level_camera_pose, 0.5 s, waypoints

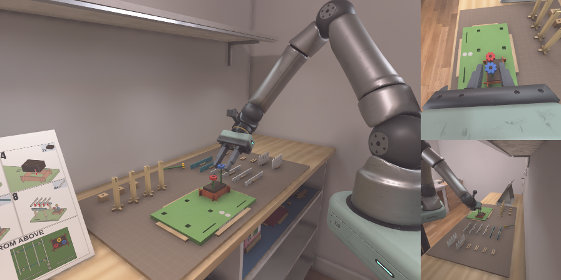R 38 291 737, -48 64 -60, -78 0 63, 32. Base. Camera 1202, 0 27 96, 100 0 0
R509573434452564440422500563032 B500500500

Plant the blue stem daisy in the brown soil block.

R509567434452564440422500563032
